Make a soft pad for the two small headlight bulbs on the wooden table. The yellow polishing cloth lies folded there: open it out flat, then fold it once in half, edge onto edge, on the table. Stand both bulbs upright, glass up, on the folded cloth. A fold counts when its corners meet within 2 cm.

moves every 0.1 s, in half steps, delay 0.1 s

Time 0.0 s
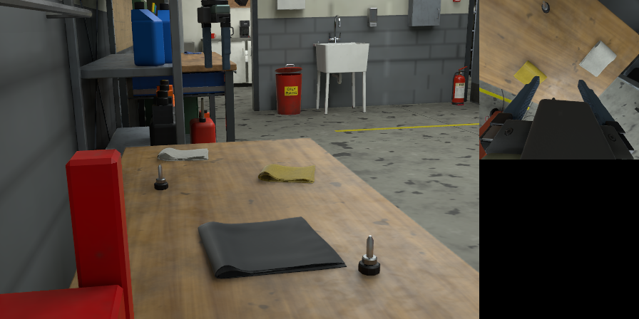C514 R485523582500600500448500586080e552463547

hold
R508500497500496500500
R519500492500490500492
R535500486500480500500
R548500477500472500493
R556500474500468500500
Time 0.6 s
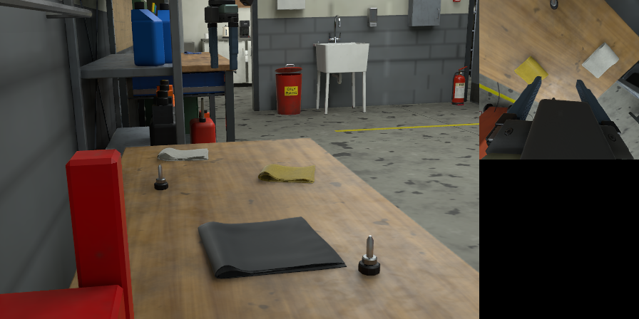C514 R491523579500600500439500579068e557464546

R559500474500466500494
R559500474500466500500
R560500473500466497495e566504497
R559500472500468497500
R559500472499468498495
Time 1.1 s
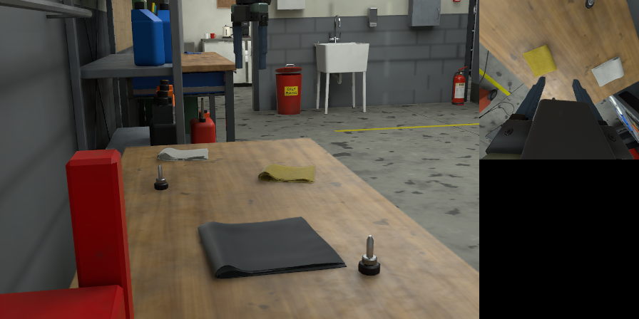C514 R507523572500600500417500556057e576468546

R560500473500466500500
R559500474500466500495
R559500474499468498500
R556500474500468497500
R547500479502472499500
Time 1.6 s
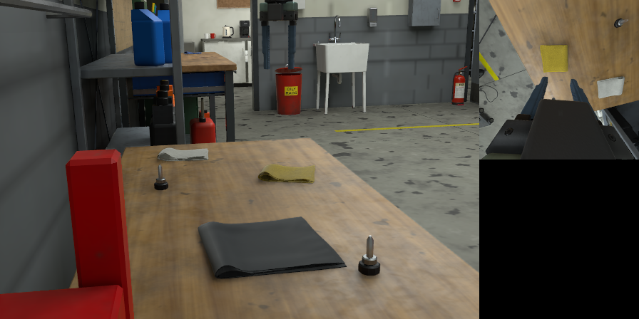C514 R524523564500600500404500527047e595467548

R535502486500482500500
R518500491500490500500
R508500497499496498497
R502500499
hold
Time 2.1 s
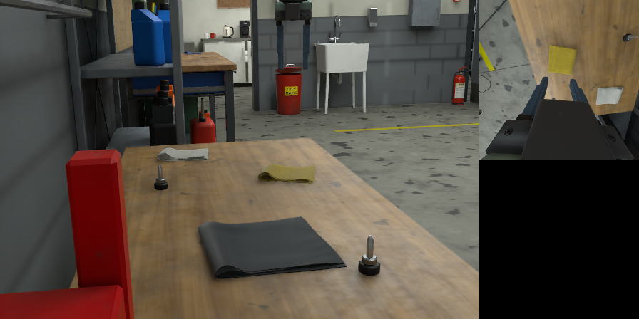C514 R530523562500600500401500514044e604465550

hold
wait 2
R500506500e500506500
R500516500e500516500
R500528500e500526500
R500536500e500534500
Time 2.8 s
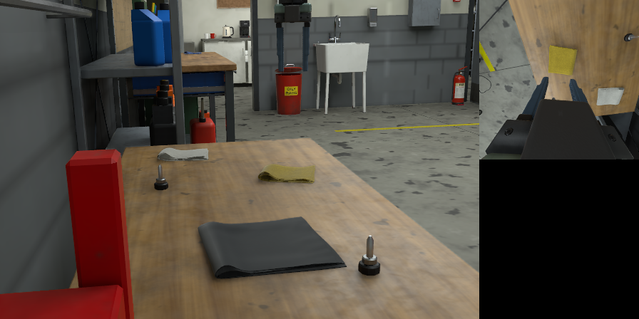C514 R530525562500600500401500515044e604467550

R500546500e500538500
R500548500e500540500
R500544500e500540500
R500540500e500540500
R500540500e500540500
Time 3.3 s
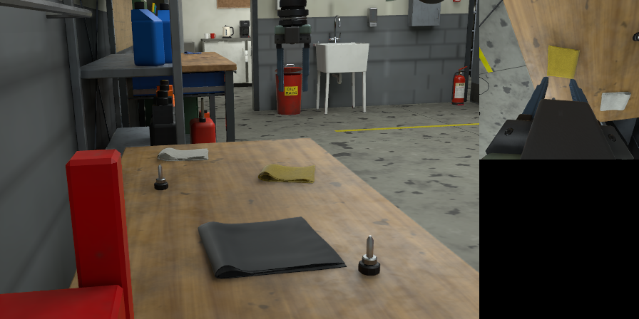C514 R530537562500600500401500515044e604477550

R500538500e500540500
R500538500e500540500
R500540500e500540500
R500538500e500540500
R500540500e500540500
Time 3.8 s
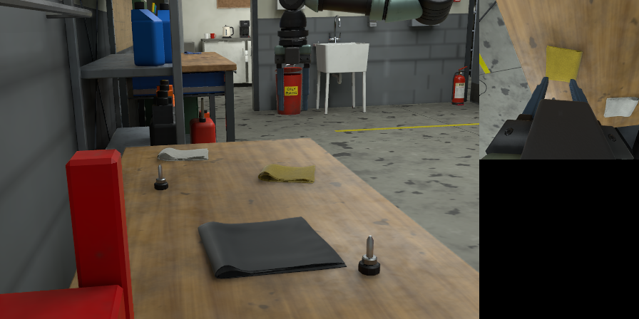C514 R530548562500600500401500515044e604488550

R500540500e500540500
R500540500e500540500
R500540500e500540500
R500538500e500540500
R500540500e500540500
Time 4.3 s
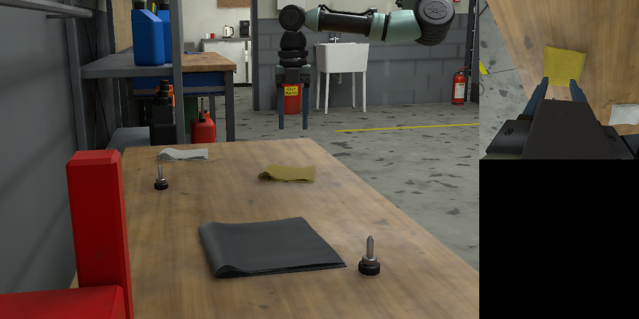C514 R530559562500600500401500515044e604500550

R500538500e500540500
R500540500e500540500
R500540500e500540500
R500534500e500540500
R500524500e499536498
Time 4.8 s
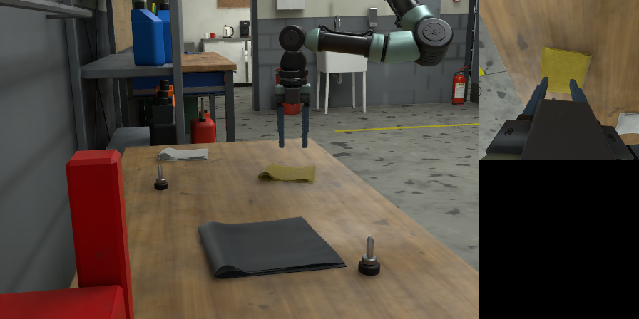C514 R530570562500600500401500515044e604511550

R500514500e499522498
R500504500
hold
hold
hold
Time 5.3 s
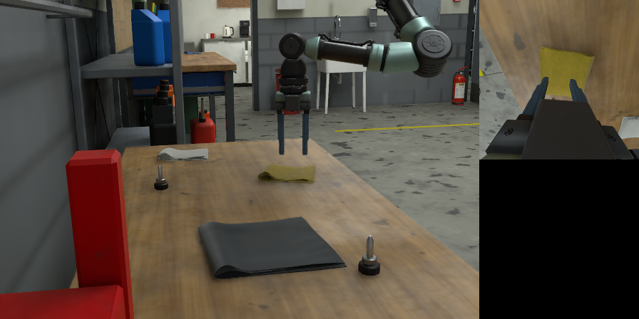C514 R530573562500600500401500515044e604516550

R498516501
R498532501503500500500
R498540501
R496540501
R497536500
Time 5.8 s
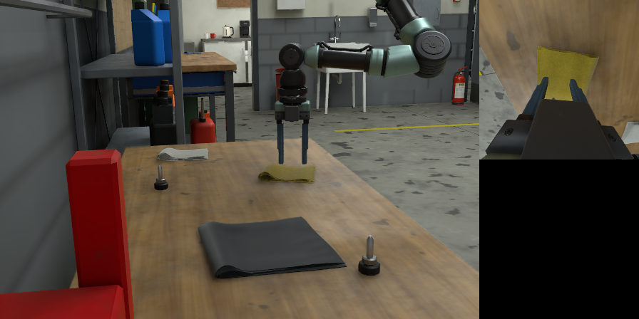C514 R529580562500600501401500515044e604516551

R498528501500502500500
R500516500
hold
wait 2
R500504500
R500510500
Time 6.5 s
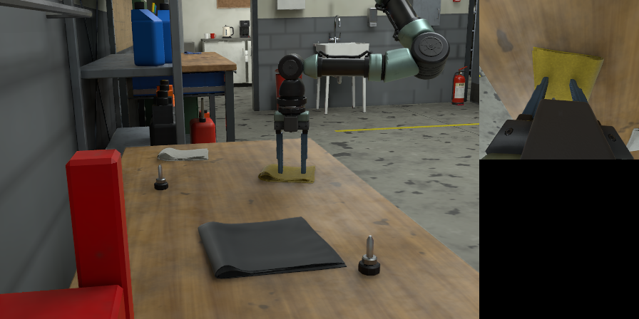C514 R529585562500600501401500516044e604517551

R500512500
R500500500
hold
hold
hold
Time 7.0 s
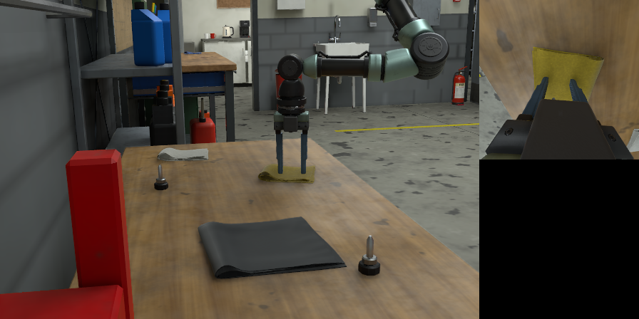C514 R529586562501600501401500515044e603517551

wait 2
R500504500
R500504497498498501500
R502504483498490501500
R503504462498482501500
R504504444500474500500
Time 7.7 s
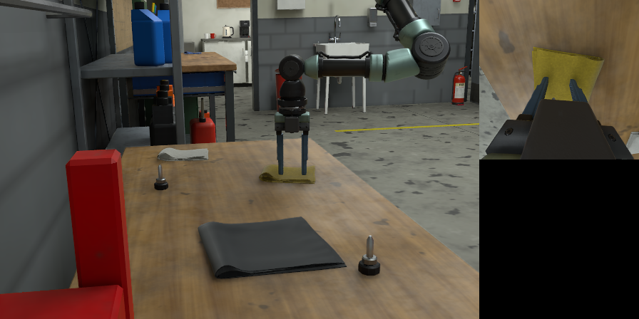C514 R529586560500600500401500511044e604517552

R504504434501468502500
R505504428501466502500
R506504429498468501500
R503504442498474501500
R502502458498480501500
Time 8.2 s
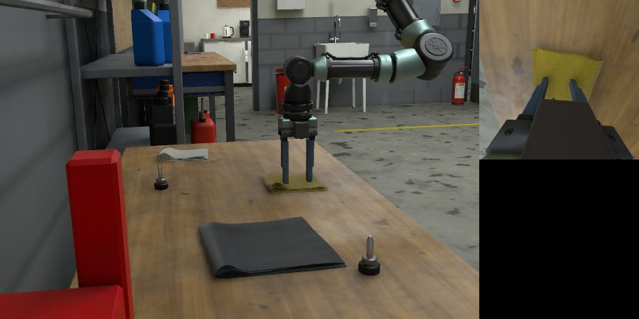C514 R531586542500600500402500482044e605518553

R502488476498488501500
R505470491498496501492
R521462504498500504500
R537462509498500507495
R539472510499500506500
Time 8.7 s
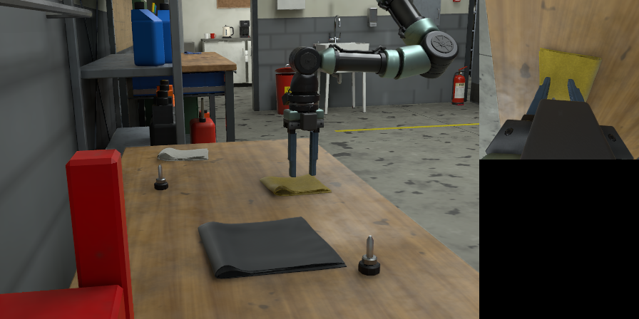C514 R534579539498600499403497475035e608517554

R530482509499500506500
R516492505
hold
hold
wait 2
R499518506500502500500
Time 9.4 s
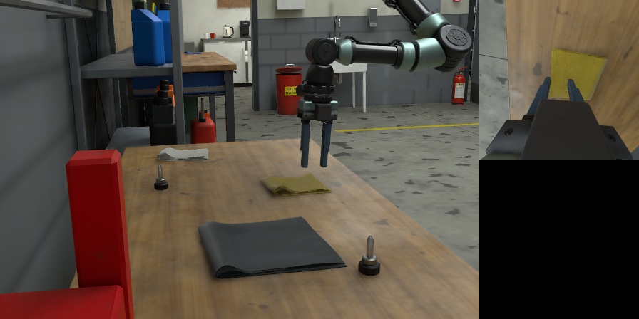C514 R539576540494600498403494475035e617513557

R499534511500504500500
R499540511
R498538507
R498530501
R500520500
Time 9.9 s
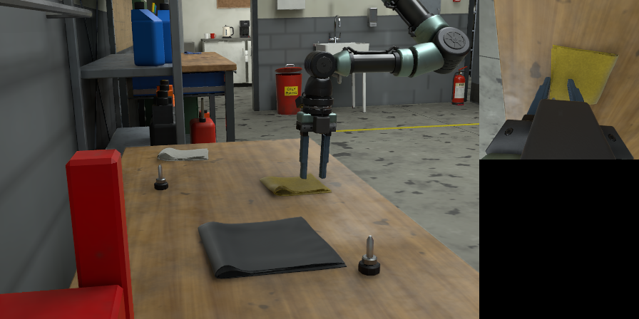C514 R539585542494600499403494477035e616515559

R500510500
hold
hold
R497506500
R496506498501500502493
R496506498500500503500
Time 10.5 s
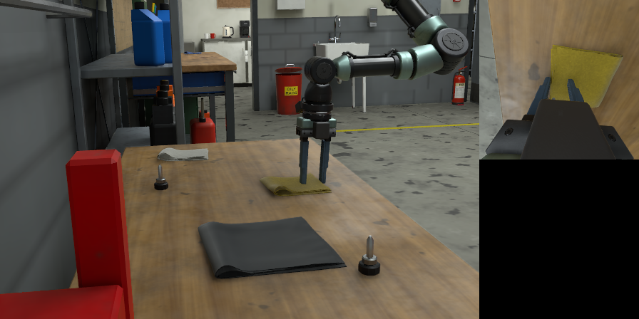C514 R539586542494600498403494477035e616515559

R496506498500500503490
R494506499498500501496
R494506499499500498497
R496504498503500488500
R496504498507500477493
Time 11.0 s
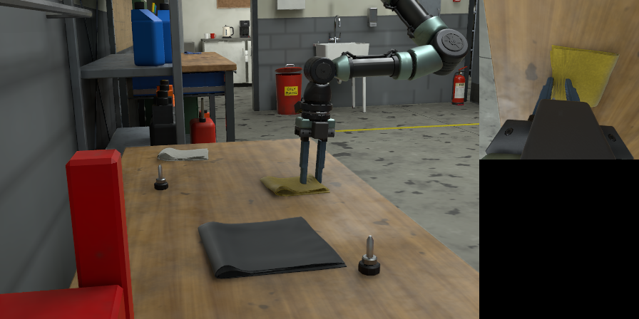C514 R538586542493600498403493477024e615516559

R497502500508500471500
R500500500507500469500
R499500498507500467500
R499500498507500467497e430494459
R498500501507500469500e433480453
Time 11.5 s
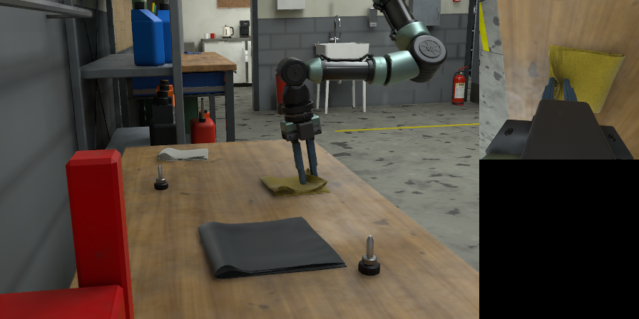C514 R537585541519598504404519478017e599519551

R498502501506500472497e437478458
R496504501504500482500e454482470
R494506499502500493495
R493508498502500499495e489490489
R493506498e490488487
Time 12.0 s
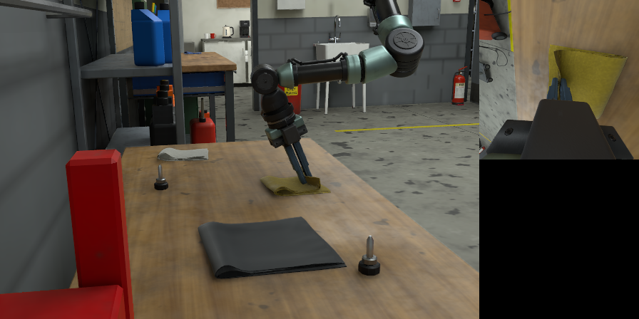C514 R536585541537592508410538479003e586514542

Re494492492
R497504500
R496484501500500503500e503486488
R492462499498500504500e506470475
R490454497499500506500e501462469
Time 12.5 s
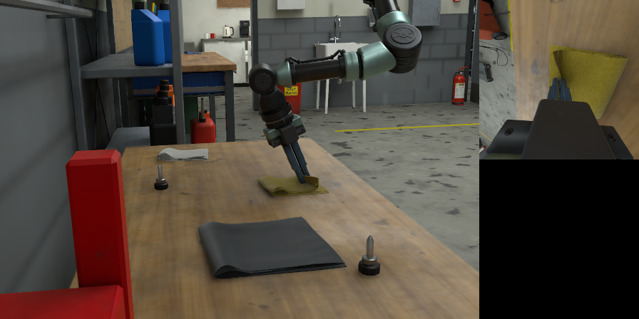C514 R535583541537593508410538479003e585511539

R488458497e498462471
R492474499500500503500e496476482
hold
R500500500
hold
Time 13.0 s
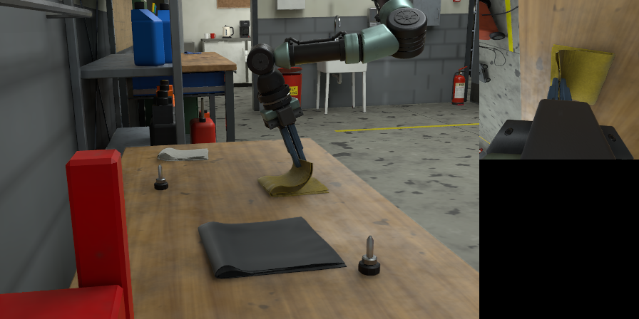C514 R532575541534594508409535479003e585504533

R497498500
R488484497e489484489
R478470494e479464476
R461460490500500503500e463450468
R445456487e447440468
R433462486e432446477
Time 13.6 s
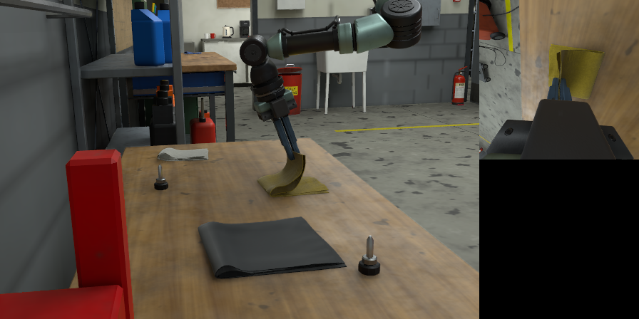C514 R527569539533594507408534479003e580497529

R429472484e427466491
R426486484500500497500e421484503
R425498482501500494500
R428512483503500490500
R431524483503500490500
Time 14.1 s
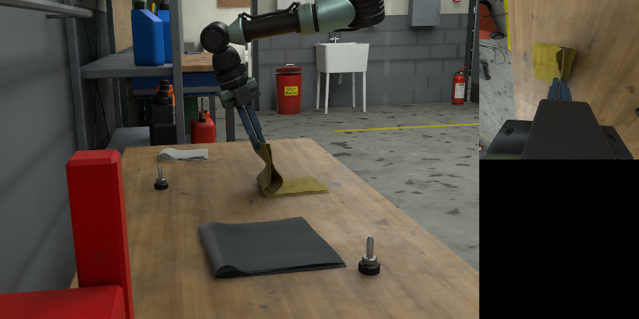C514 R508563535535593508409536479003e559489528

R439534487503500490500
R449542487500500490500
R459554489495500497500
R464566490488500507500
R477564493486502511500
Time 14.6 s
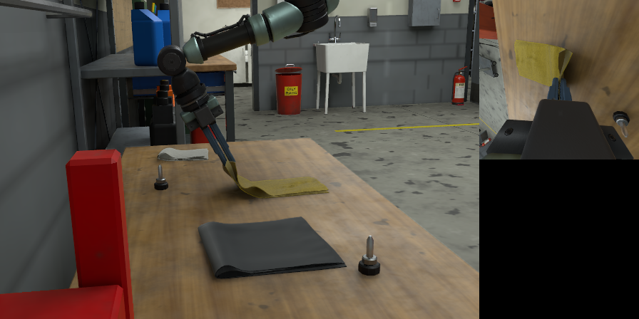C514 R492573531543590510413544479003e533491541

R488548494489502509513
R495528497494500505500
R497510500498500504511
R489492499498500504500
R477478493497500505507
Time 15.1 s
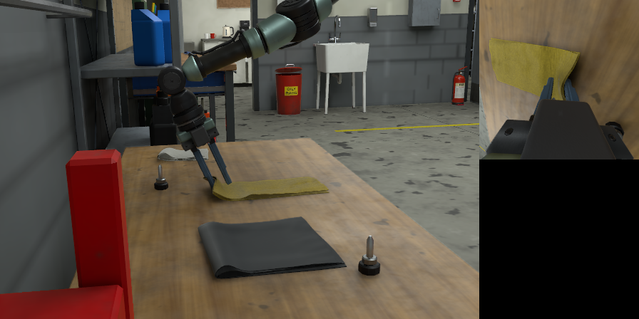C514 R488583530538593502410537476022e531495546

R474460493501500504500
R482444496510500500503
R503446500512510503500
R524462504512520509500
R541480504507528512500e581496442
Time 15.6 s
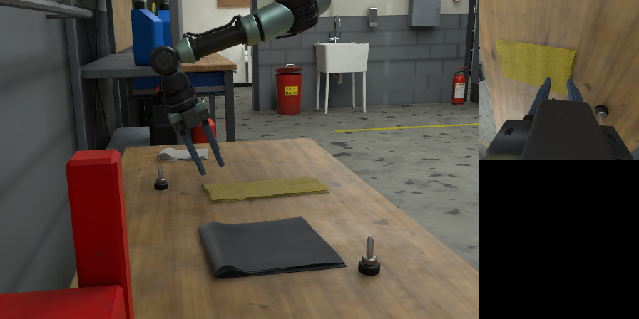C514 R484572529535594505408535480032e532490542

R546492507504532515500e585500449
R546496510504532515500e588504459
R547498511505534516503e587506468
R547498511505534516500e584504475
R547498511504534518500e582504482
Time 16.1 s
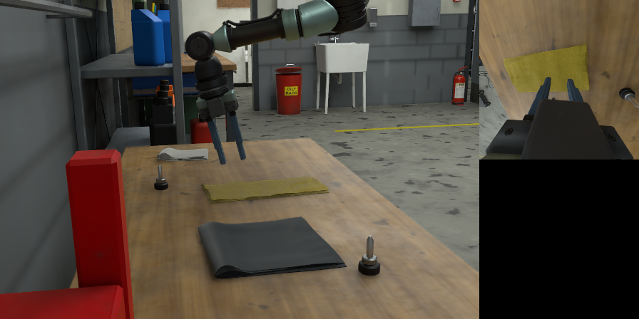C514 R496569531522598501403522510035e556490529

R547498511502534516500e583500486
R547500511504532515500
R546500507504532515500
R546502504504534518500
R544504501503534513500
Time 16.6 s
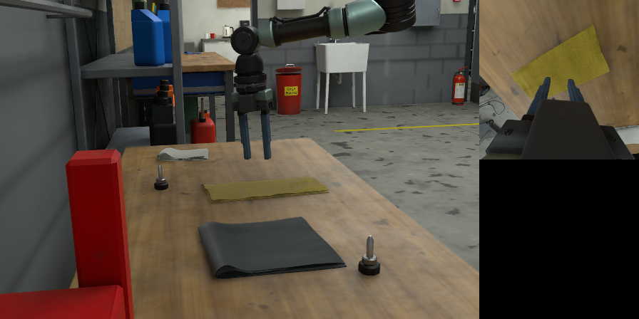C514 R509569534506600499409506541035e579491526

R542506498502536506500
R540508496501536502500
R540510496502536499500e532478498
R541512494502538499500
R541512491500538500500
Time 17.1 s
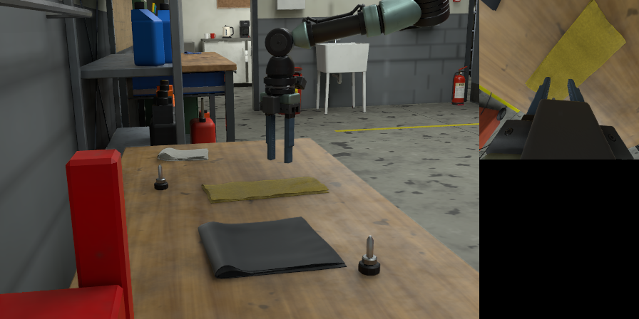C514 R521571534499600500428499569035e594488527

R540512489500538500500
R540512489500538500500
R540512489500536500500
R538512490500536500500
R532510493502530499500
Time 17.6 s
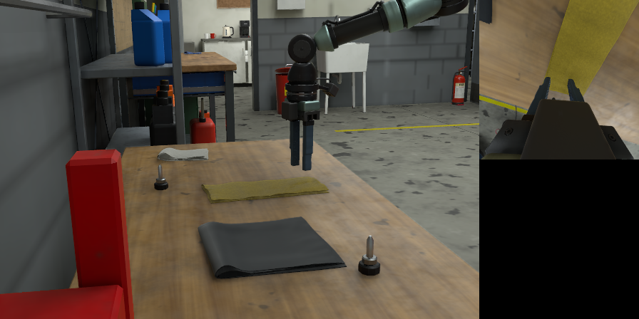C514 R532574531499600501457499590035e603483528

R522508496502522499500
R513504497500512500500
hold
hold
R490518497500506500500
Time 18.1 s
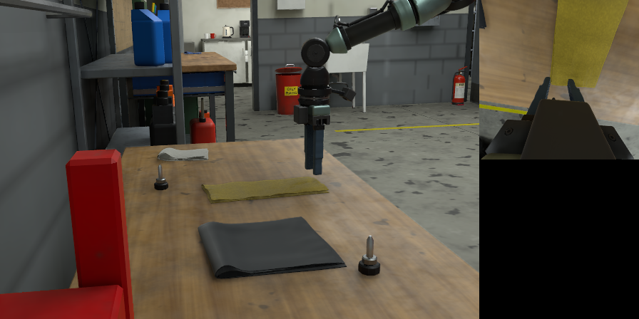C514 R538576530499600502474498597035e607481529

R482536494500510500500
R486542495500508500500
R493540498
R497532500e487512500
R500522500
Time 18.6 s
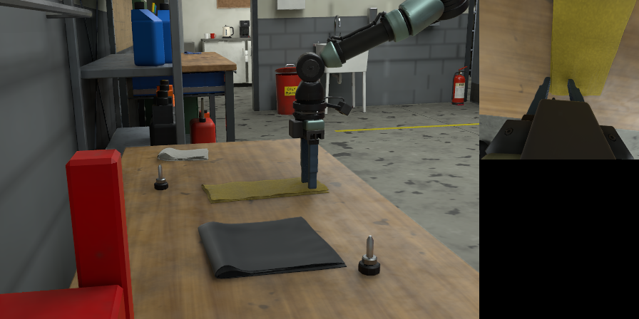C514 R535584529500600502479498598035e602486529

R500510500
R500506500
hold
hold
R500506503
R499506506500500500491
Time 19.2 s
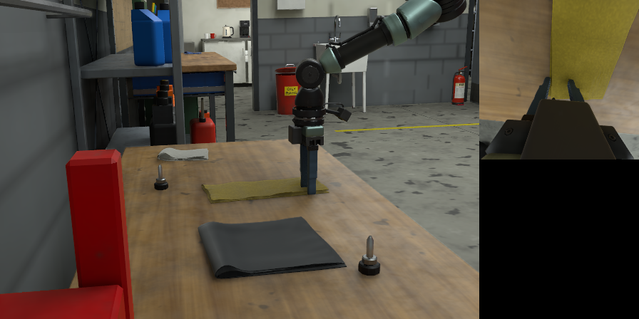C514 R535586529500600502479498598035e601486528

R499506508
R499506508500500500490
R499506506
R499506508500500500496
R499506508490500497500
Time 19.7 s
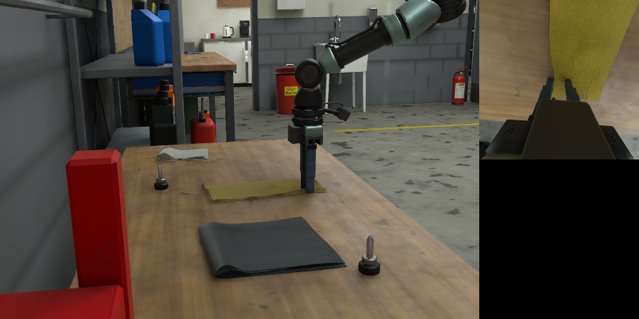C514 R534586530500600502479498598022e601486528

R501504507479500496496
R501502507474500495500
R501502504472500494497
R501502504472500494500
R501502504472500494497
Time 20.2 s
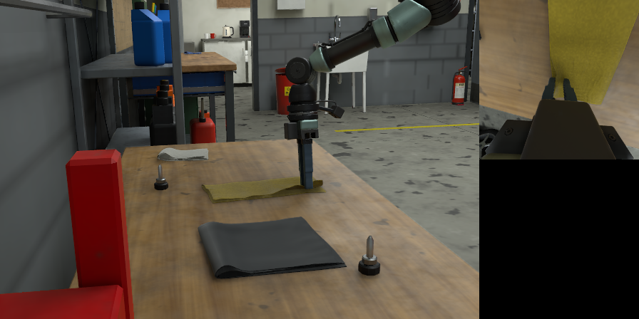C514 R534585531504598481480519596017e598488528

R501504504474500495500
R498504504475500494497
R499506506485498497500
R499510508494500499493
R500510510500500500493
